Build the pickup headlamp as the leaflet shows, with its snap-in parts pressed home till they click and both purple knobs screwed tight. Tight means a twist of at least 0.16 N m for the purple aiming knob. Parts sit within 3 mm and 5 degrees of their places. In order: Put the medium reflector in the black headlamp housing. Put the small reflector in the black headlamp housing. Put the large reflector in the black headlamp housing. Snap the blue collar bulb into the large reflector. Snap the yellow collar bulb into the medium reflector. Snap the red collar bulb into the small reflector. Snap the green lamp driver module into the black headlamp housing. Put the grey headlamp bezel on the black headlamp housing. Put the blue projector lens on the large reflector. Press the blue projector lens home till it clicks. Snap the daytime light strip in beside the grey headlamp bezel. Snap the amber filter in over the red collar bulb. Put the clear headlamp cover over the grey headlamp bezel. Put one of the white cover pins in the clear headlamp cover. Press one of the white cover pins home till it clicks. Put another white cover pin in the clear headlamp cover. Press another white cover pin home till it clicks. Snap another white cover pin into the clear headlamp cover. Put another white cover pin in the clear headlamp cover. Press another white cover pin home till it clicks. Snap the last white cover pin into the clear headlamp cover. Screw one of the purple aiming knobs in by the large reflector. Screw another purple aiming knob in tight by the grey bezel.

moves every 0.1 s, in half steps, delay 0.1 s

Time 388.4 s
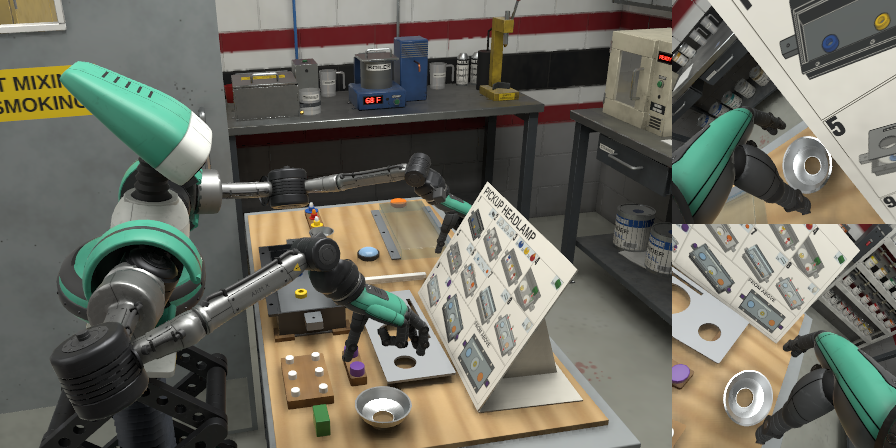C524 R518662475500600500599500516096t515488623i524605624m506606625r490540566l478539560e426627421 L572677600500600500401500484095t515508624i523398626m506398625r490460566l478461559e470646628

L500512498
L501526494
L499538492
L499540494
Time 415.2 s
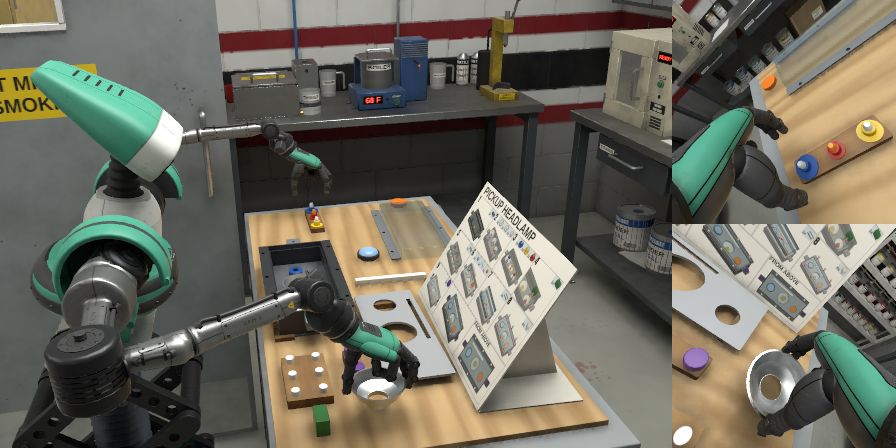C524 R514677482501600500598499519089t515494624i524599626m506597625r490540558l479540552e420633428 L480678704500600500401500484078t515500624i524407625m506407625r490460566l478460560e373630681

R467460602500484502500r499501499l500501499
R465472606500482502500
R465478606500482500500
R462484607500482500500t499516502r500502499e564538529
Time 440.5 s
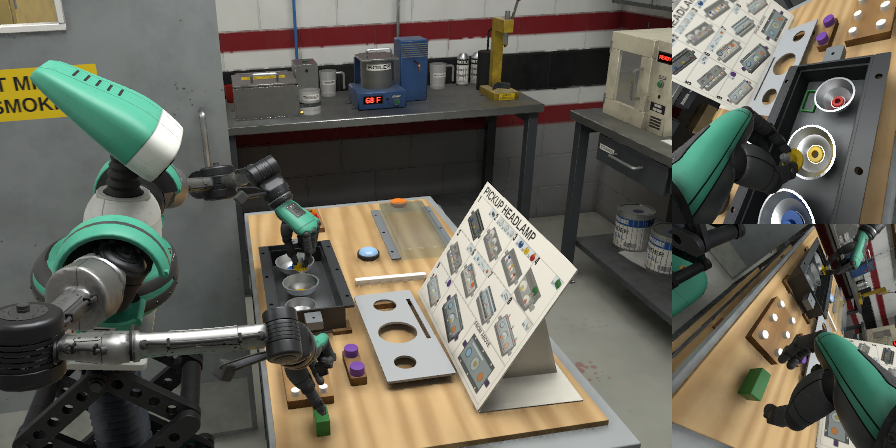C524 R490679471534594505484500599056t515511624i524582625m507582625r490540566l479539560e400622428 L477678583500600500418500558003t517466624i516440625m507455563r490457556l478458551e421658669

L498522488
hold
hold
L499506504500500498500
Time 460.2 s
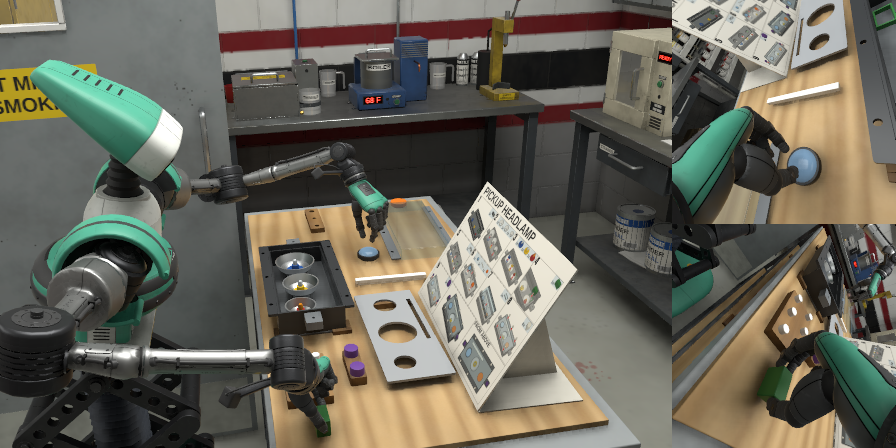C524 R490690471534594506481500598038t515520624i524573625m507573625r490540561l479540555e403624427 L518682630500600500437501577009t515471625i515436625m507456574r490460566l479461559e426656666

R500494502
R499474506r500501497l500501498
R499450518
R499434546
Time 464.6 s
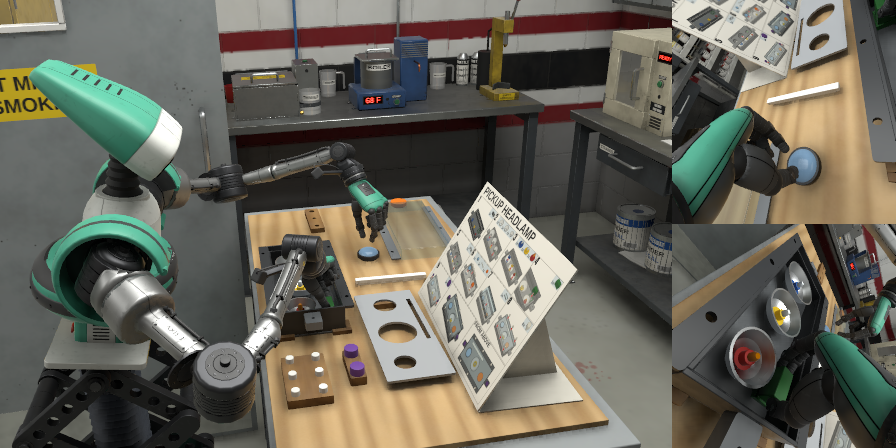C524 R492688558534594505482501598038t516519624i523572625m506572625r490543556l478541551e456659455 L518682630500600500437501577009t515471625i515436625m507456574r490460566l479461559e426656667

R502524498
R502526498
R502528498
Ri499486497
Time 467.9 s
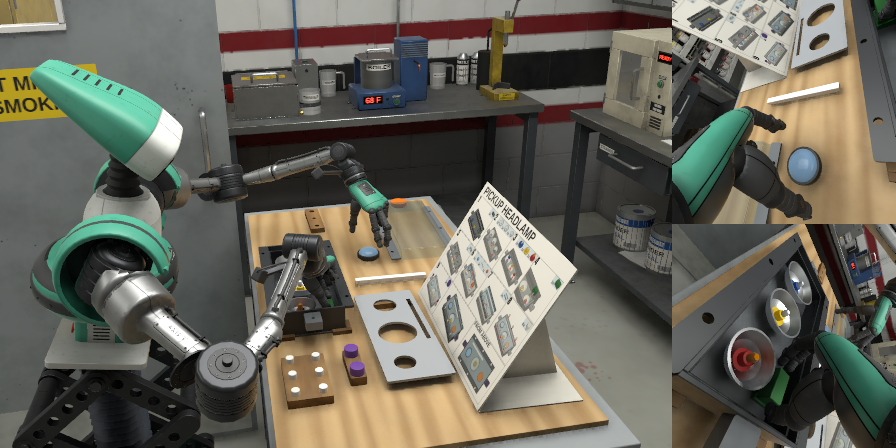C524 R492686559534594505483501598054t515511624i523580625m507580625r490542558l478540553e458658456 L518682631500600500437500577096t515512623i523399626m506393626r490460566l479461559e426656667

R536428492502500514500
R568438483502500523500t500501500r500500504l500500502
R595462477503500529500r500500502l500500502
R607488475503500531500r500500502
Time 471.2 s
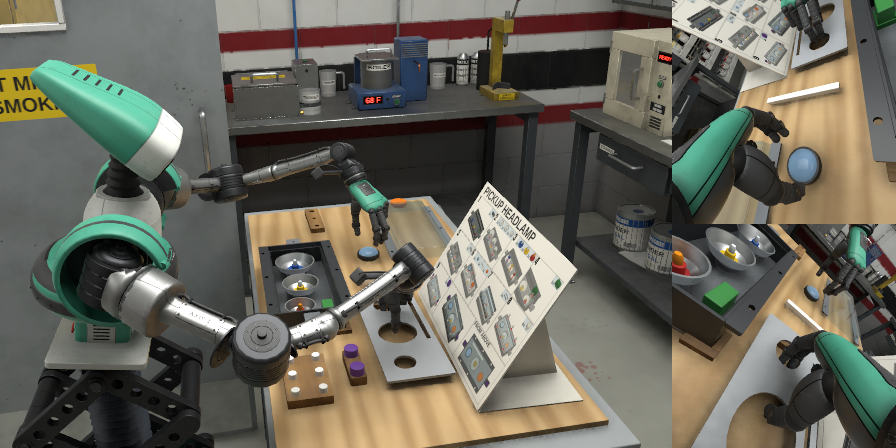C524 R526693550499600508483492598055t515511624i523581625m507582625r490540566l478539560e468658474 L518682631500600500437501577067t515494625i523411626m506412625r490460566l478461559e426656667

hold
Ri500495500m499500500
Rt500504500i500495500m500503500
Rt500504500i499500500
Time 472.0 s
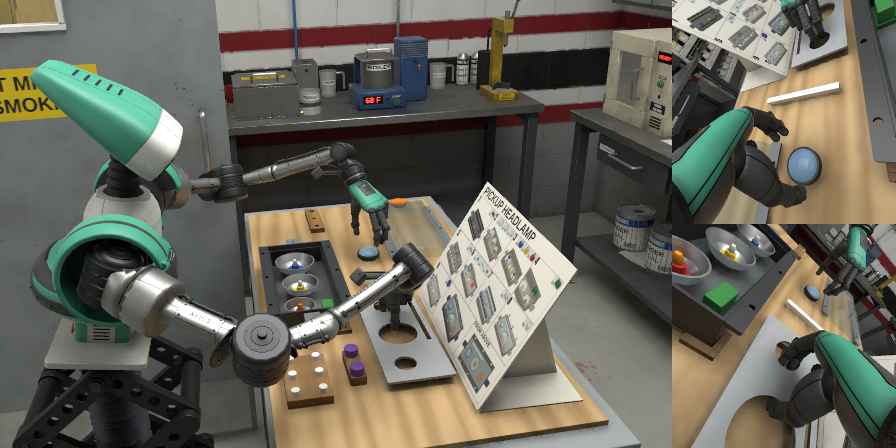C524 R526693550499600508483492598043t515519624i524576625m506579625r490540566l479539559e468658474 L518682631500600500437500577069t515495625i523411626m506411625r490460566l478461560e426656667

Rt502522495i499488498r500500497l501500497
Rt502524494i499486497m499490497r500500497l501500497
Rr500500497
Rm500490498r500500497l500500498
Rr500500497l500500498
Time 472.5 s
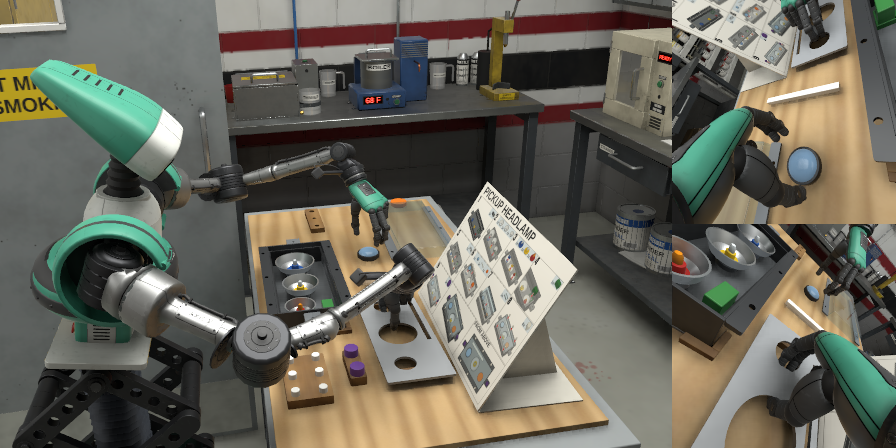C524 R526693550499600508483492598040t515521624i524575625m506576624r490540561l479539555e468658474 L518682631500600500437500577069t515495625i523411626m506411625r490460566l478461560e426656667

hold
Rr500501497l500501498
hold
R498496500
Rr499501498l500501499
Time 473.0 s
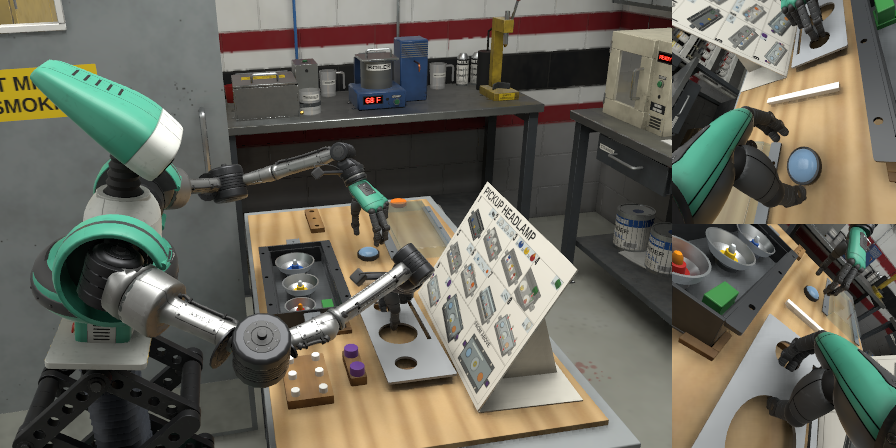C524 R526693550499600508483492598039t515521624i524575625m507576625r491541558l479540552e468658474 L518682631500600500437500577069t515495625i523411626m506411625r490460566l478461560e426656667

hold
hold
R500486500
R498474500i499487498r500501499l500501499
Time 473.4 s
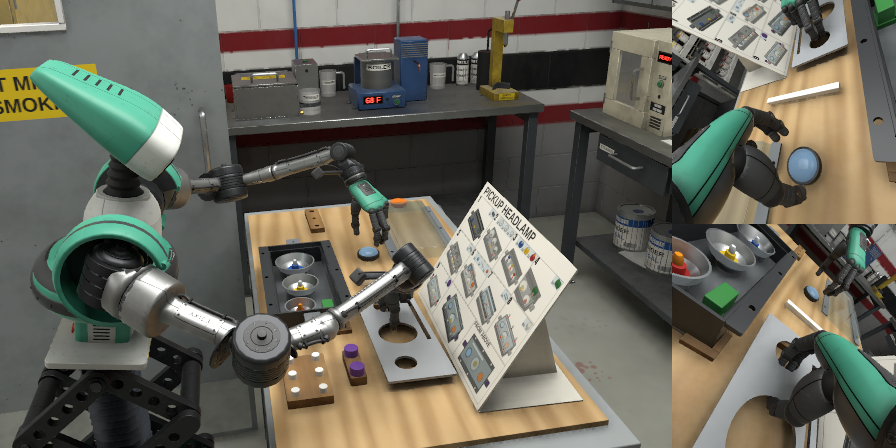C524 R526692550499600508483492598040t515521624i524575625m507576625r490542556l478541552e468658474 L518682631500600500437500577069t515495625i523411626m506411625r490460566l478461560e426656667

R498462500
R498458500
R500460500
R498468502
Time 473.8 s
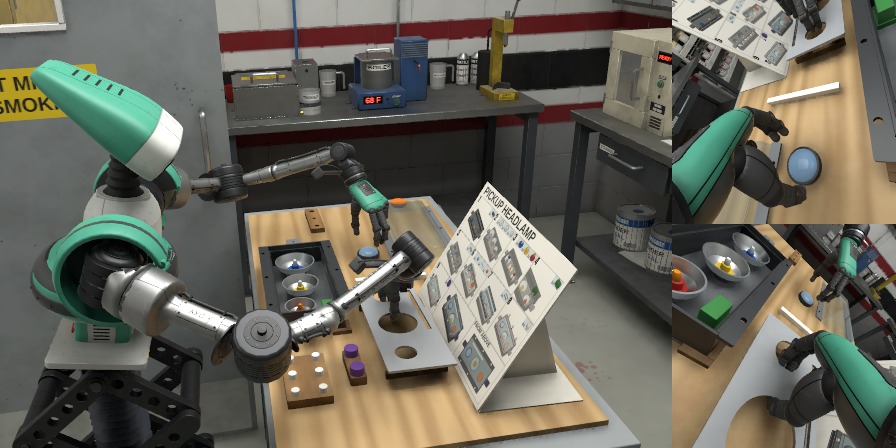C524 R526685550499600508484492598040t515521624i524574625m507576625r490543556l478542551e469656474 L518682631500600500437500577069t515495625i523411626m506411625r490460566l478461560e426656667

R500482500
hold
hold
R498498500
hold
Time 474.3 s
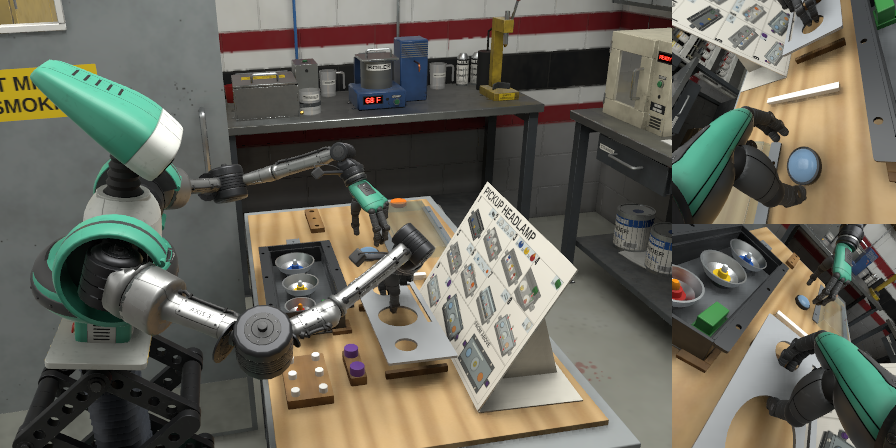C524 R526683551499600508483492598040t515521624i524574625m507576625r490543556l478542551e470655474 L518682631500600500437500577069t515495625i523411626m506411625r490460566l478461560e426656667

R493486505
R484464514
R464450533
R436456554
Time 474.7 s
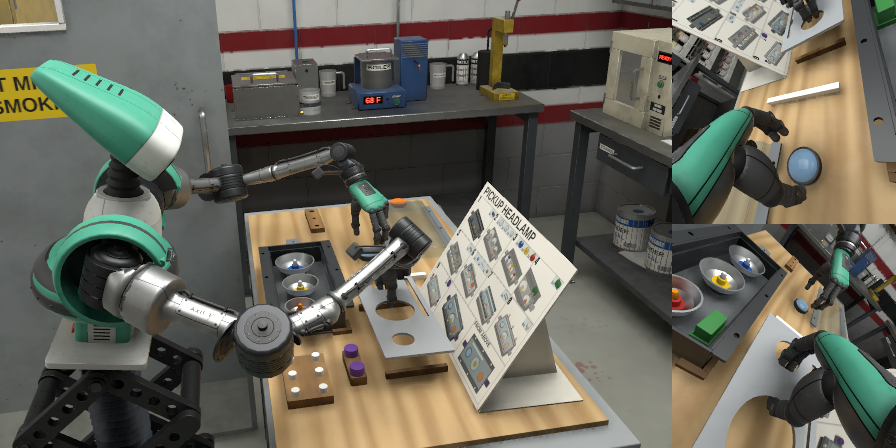C524 R523677553499600508484492598040t515521624i524574625m507576625r490543556l478542551e470653474 L518682631500600500437500577069t515495625i523411626m506411625r490460566l478461560e426656667

R417468572e500498498
R410478579500500498500e502500502
R410484581e503502509
R408490580e505504519
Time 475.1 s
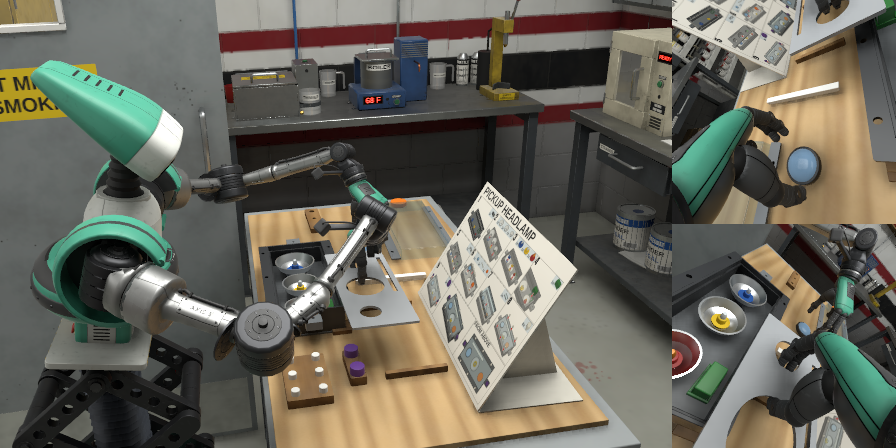C524 R506673569500600508484492598039t515521624i524574625m507576625r490543556l478542551e470653475 L518682631500600500437500577069t515495625i523411626m506411625r490460566l478461560e426656667

R408494580502502500500e506504525
R408496580e509504532
R408500580e510504538
R410506581500500498500
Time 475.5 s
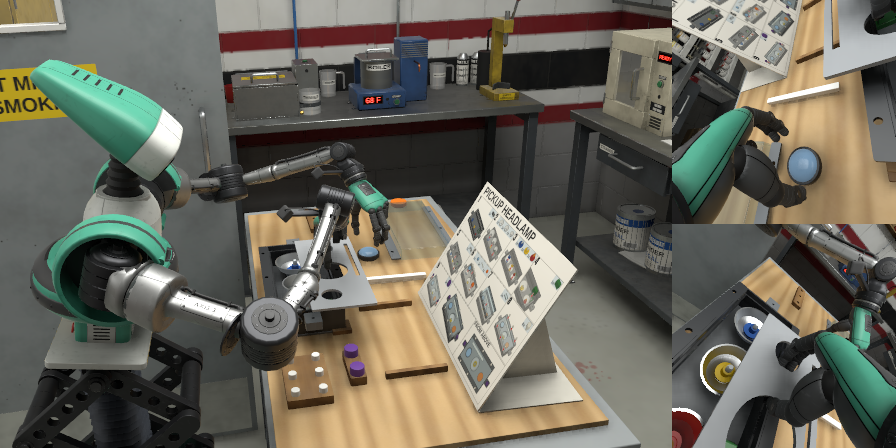C524 R488672585501600509485492598039t515521624i524574625m507576625r490543556l478542551e472654482 L518682631500600500437500577069t515495625i523411626m506411625r490460566l478461560e426656667

R422516570
R441528553
R463528530
R484516514
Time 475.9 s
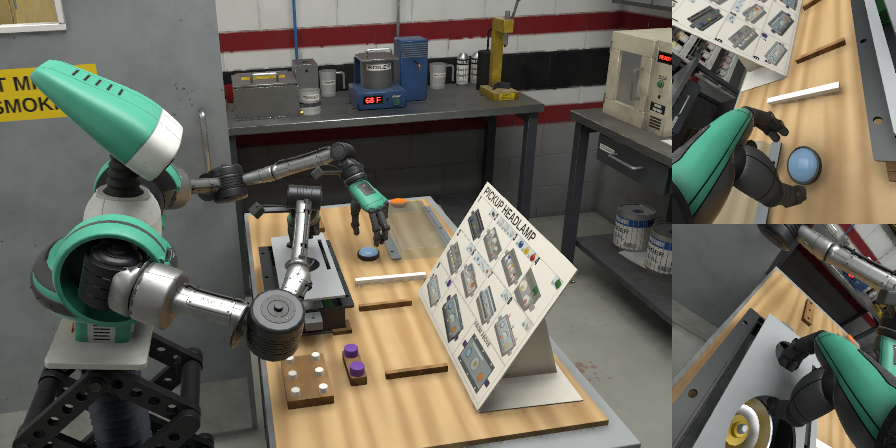C524 R476676596502600509485492598039t515521624i524574625m507576625r490543556l478542551e473656488 L518682631500600500437501577069t515495625i523411626m506411625r490460566l478461560e426656667

hold
hold
hold
R498508498497500508500
R499516496494500513500
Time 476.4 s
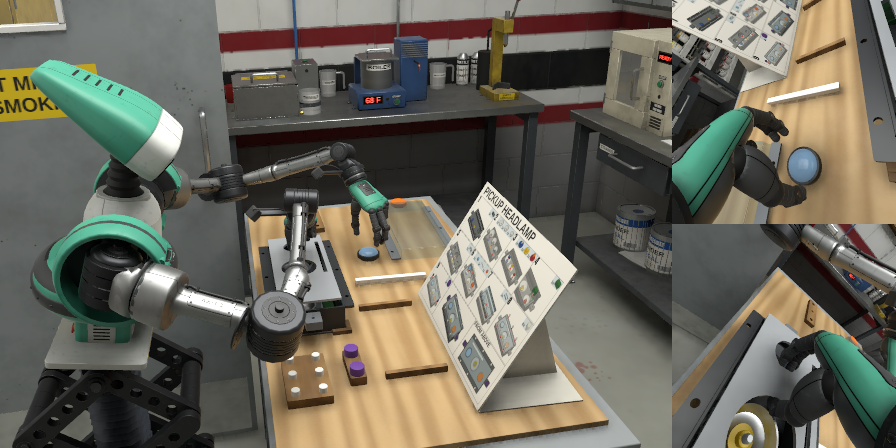C524 R475678597502600509485491598039t515521624i524574625m507576625r490543556l478542551e473657489 L518682631500600500437501577069t515495625i523411626m506411625r490460566l478461560e426656667

R499518496494500511500
R500514498
R497508504
R499502508
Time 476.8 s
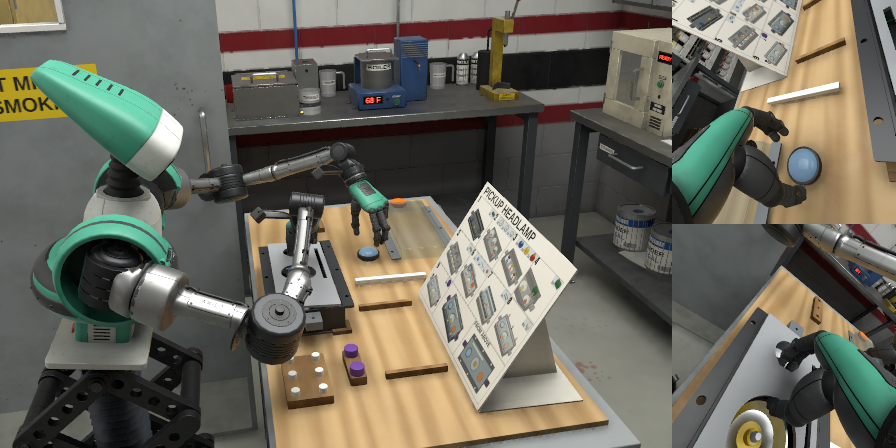C524 R474681596495600506485493599039t515521624i524574625m507576625r490543556l478542551e472659490 L518682631500600500437500577069t515495625i523411626m506411625r490460566l478461560e426656667

R499500506502500500500
R502500500504500501500
R507500497
R511500498500500498500
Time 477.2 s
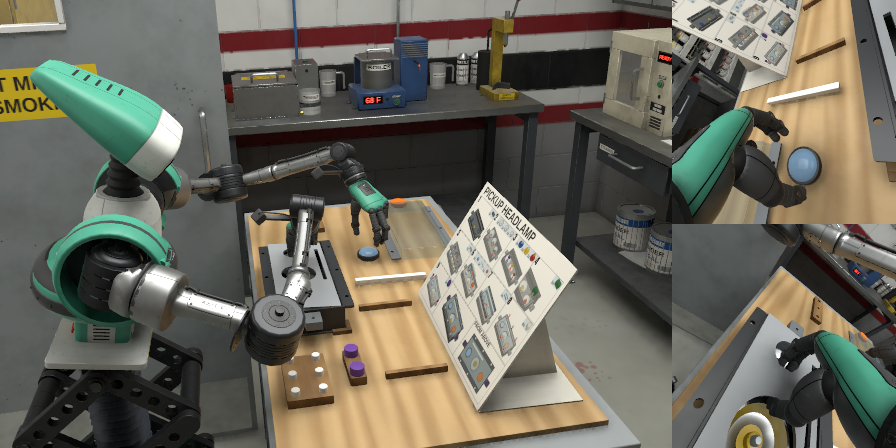C524 R474682597495600508485491599039t515521624i524574625m507576625r490543556l478542551e472659490 L518682631500600500437500577069t515495625i523411626m506411625r490460566l478461560e426656667

R506504499501500494500
R502508500502502490500
R498510500502502490500
R496510497499500492500
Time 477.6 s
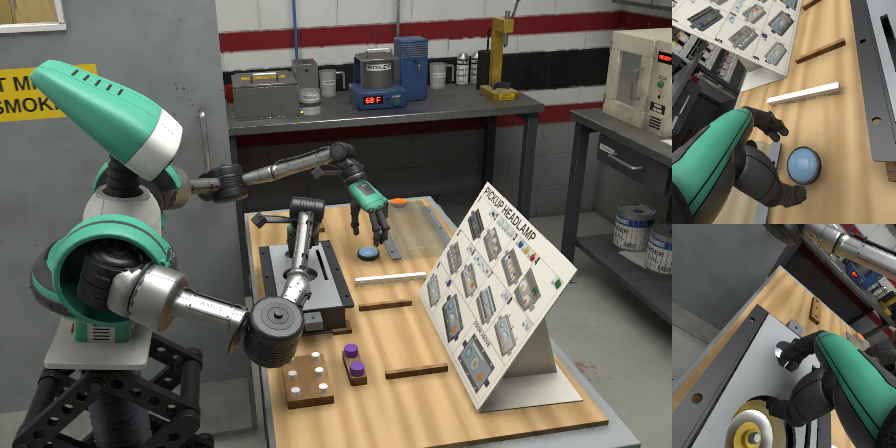C524 R475683597499600509485491598039t516520624i524574625m507576625r490543556l478542551e472660489 L518682631500600500437501577069t515495625i523411626m506411625r490460566l478461560e426656667

hold
R498502500500500498500
hold
hold
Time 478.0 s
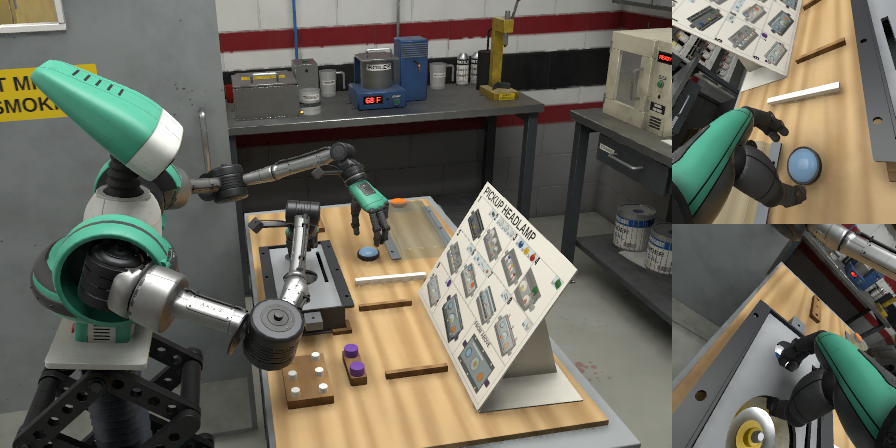C524 R475684597502600510485491598039t515521624i524574625m507576625r490543556l478542551e472660488 L518682631500600500437501577069t515495625i523411626m506411625r490460566l478461560e426656667

Rt501518496i499490498m499493498
Rt500506499i500497499m500498499
Rt500499500i500501500m500501500
Rt500499500i500501500m500501500
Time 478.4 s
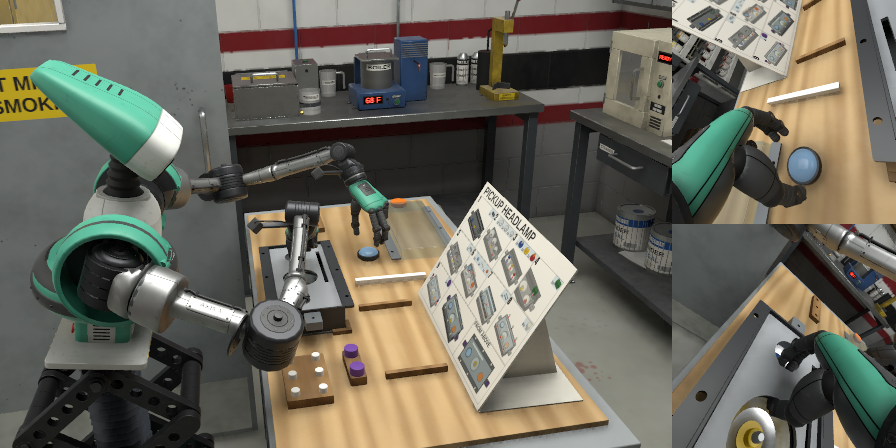C524 R475684597502600510485491598041t515519624i524575625m507577625r490543556l478542551e472660488 L518682631500600500437500577069t515495625i523411626m506411625r490460566l478461560e426656667

Rt500498500i500502500m500502500
Rt500498500i500502500m500502500
Rt500497500i500504500m500504500
R500500500i500503500m500502500
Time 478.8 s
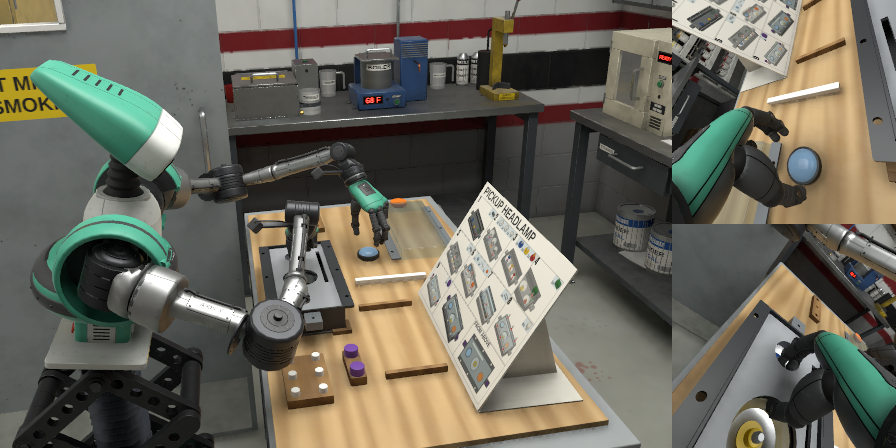C524 R475684597502600509485491598047t515517624i524578625m507579625r490543556l478542551e472660488 L518682631500600500437500577069t515495625i523411626m506411625r490460566l478461560e426656667

Ri500501500m500499500
Rt500498500m500498500r500498502l500499501
Rr500498506l501498505
Rt500499500m499500500r500499505l500498504
R498498500r500499504l501498504
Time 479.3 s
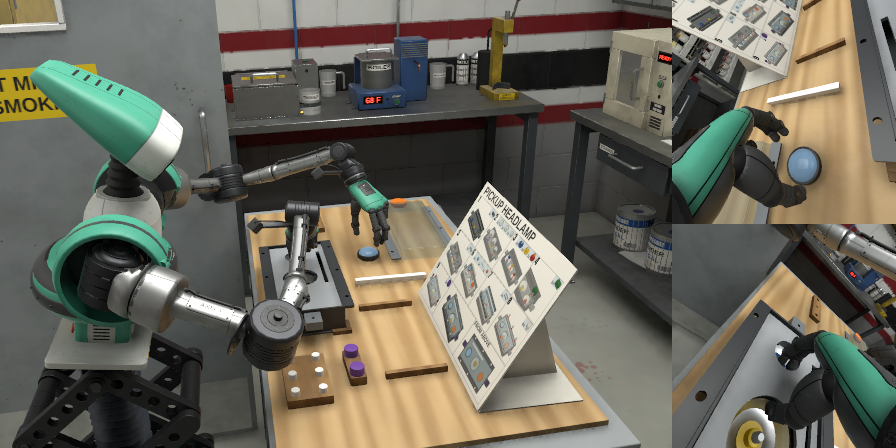C524 R475684597502600509485491598050t515514624i524579625m507579625r490540559l478540553e472660488 L518682631500600500437500577069t515495625i523411626m506411625r490460566l478461560e426656667

R498490500r500500502l501499504
R500478498r500500502l501499504
R505456493500502500500r500500502l500500503
R510442485500506500500r500500502
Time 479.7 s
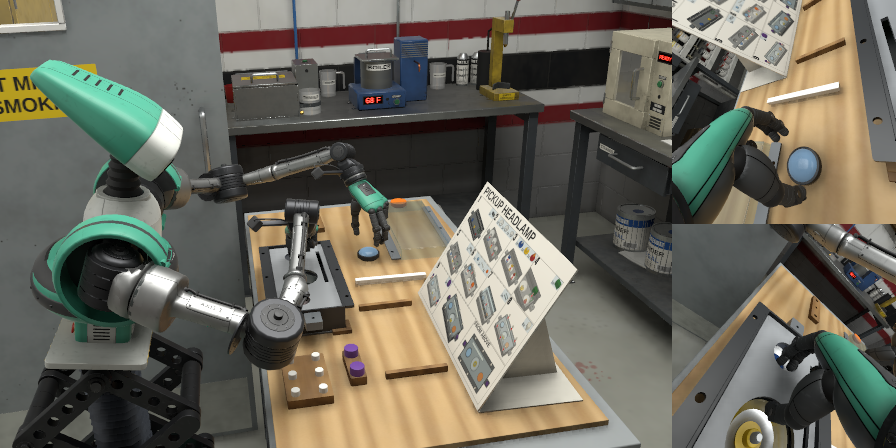C524 R475682597502600510485491598050t515514624i524579625m506579625r490540563l479539558e472659488 L518682631500600500437501577069t515495625i523411626m506411625r490460566l478461560e426656667

R521444471500518502500r500500502l500500501e506466477
R533458457498530502500r500500502
R539472450498538502500r500500502
R539478450498540502500
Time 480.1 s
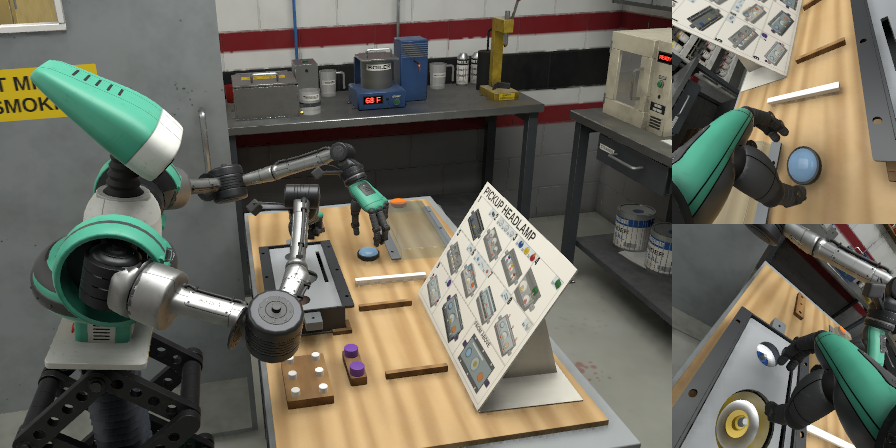C524 R480672590503600508500492600050t515514624i524579625m506579625r490540565l478539559e472653482 L518682631500600500437501577069t515495625i523411626m506411625r490460566l478461560e426656667

R538484452499540504500
R536486453499540504500
R534488455497540504500
R535488457498540502500
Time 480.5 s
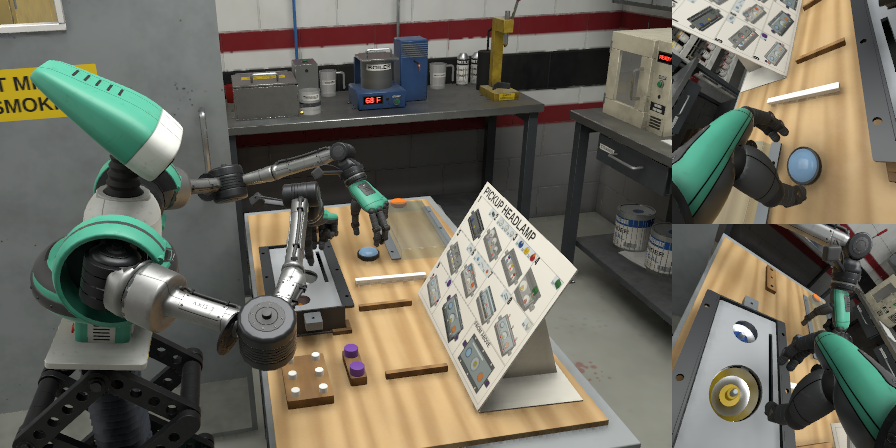C524 R488668580503600507528492596050t515514624i524579625m506579625r490540566l478539560e470651474 L518682631500600500437501577069t515495625i523411626m506411625r490460566l478461560e426656667

R535488459498540502500
R533490459498540502500
R533490459497540504500
R533492459497540504500
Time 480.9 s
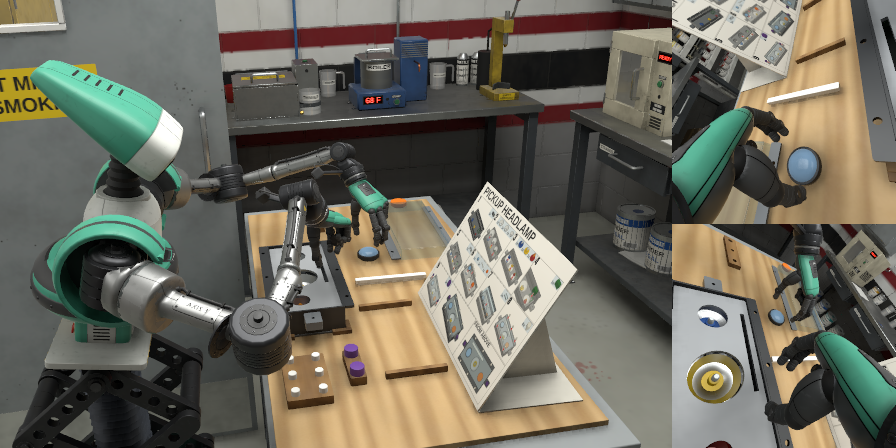C524 R495666572503600505554494584050t515514624i524579625m506579625r490540566l478539560e469649469 L518682631500600500437501577069t515495625i523411626m506411625r490460566l478461560e426656667

R533492457498540502500
R533492457498540502500
R533492457498540502500
R535492457498540502500e496484487
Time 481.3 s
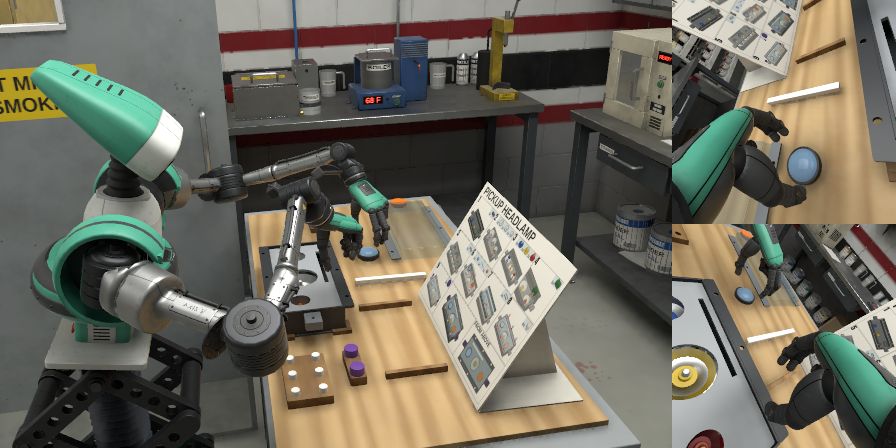C524 R502665563503600503576496565050t515514624i524579625m506579625r490540566l478539560e468647466 L518682631500600500437501577069t515495625i523411626m506411625r490460566l478461560e426656667

R535494457498540502500
R536494455497540504500
R538496454499540504500
R540496452500540502500
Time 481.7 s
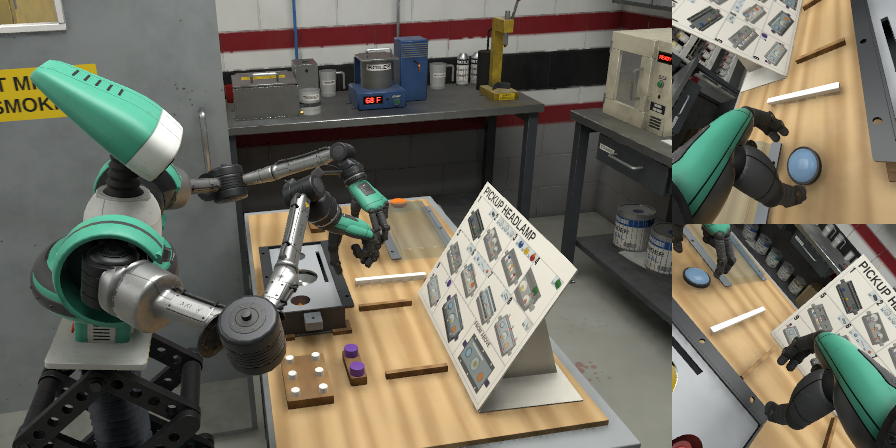C524 R509664554501600501591498542050t515514624i524579625m506579625r490540566l478539560e467644464 L518682631500600500437501577069t515495625i523411626m506411625r490460566l478461560e426656667

R541500448498540502500
R541504446498538502500
R539516450498528502500
R533526459498518502500
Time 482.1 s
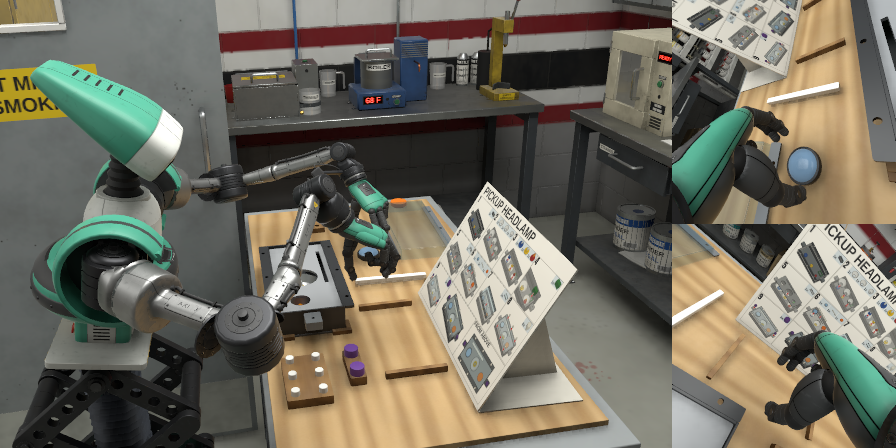C524 R518664543500600501599499516050t515514624i524579625m506579625r490540566l478539560e466644462 L518682631500600500437501577069t515495625i523411626m506411625r490460566l478461560e426656667

R520520475
hold
hold
hold
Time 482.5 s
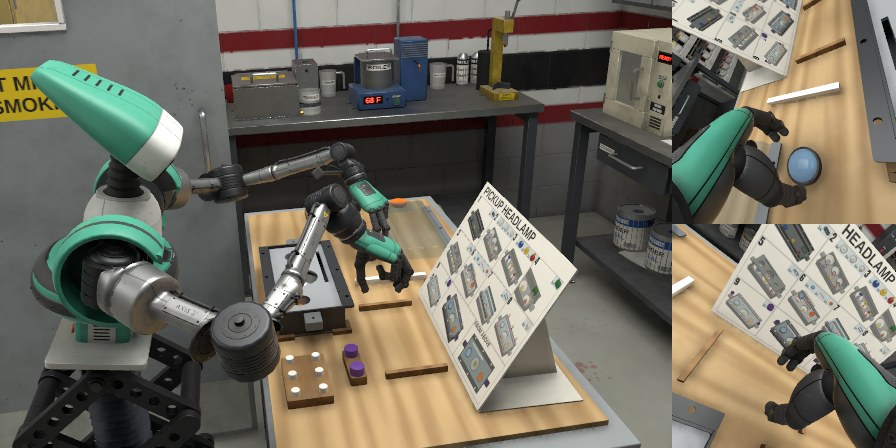C524 R521667539500600500599500511050t515514624i524579625m506579625r490540566l478539560e465645461 L518682631500600500437500577069t515495625i523411626m506411625r490460566l478461560e426656667

hold
L502514500
R500500500 L502530500
L502544502
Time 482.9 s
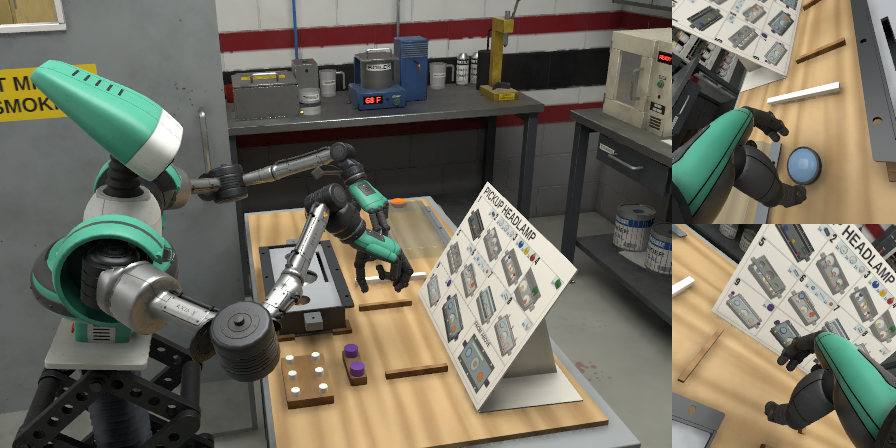C524 R521667539500600500599500511050t515514624i524579625m506579625r490540566l478539560e465645461 L518684631500600500437500577069t515495625i523411626m506411625r490460566l478461560e425657667

L500544502
L500538500
L500530500
L500520500
